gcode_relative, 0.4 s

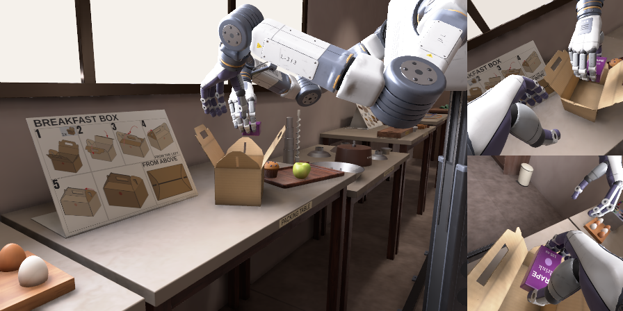R 530 59 1023, -18 2 -98, 0 100 2, 74, tips 15 1 124, 21 90 126, 4 90 125, -13 90 121, -27 89 109. L 566 262 1081, -16 -31 -94, -75 65 -8, 59, tips 15 -10 125, 21 -84 126, 4 -84 125, -12 -85 122, -27 -87 109. Base. Camera 457 1116 1138, 12 -97 -19, -99 -12 0

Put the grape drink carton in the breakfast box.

T1 G91 G1 X0.1 Y-0.1 Z-24.0 A0.0 B0.0 C0.0 S59.3
T2 G91 G1 X0.0 Y0.0 Z0.0 A0.0 B0.0 C0.0 S59.6
